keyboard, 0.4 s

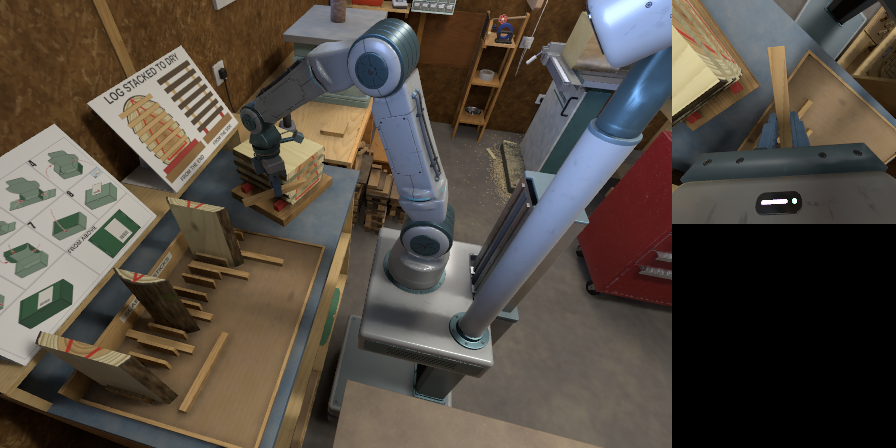R -157 615 702, 8 100 -4, 46 -7 -88, 17. Base. Camera 844, 1 73 68, 100 -2 0

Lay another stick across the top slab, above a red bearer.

> a26 r18 w89 i1 q8 j1 x17
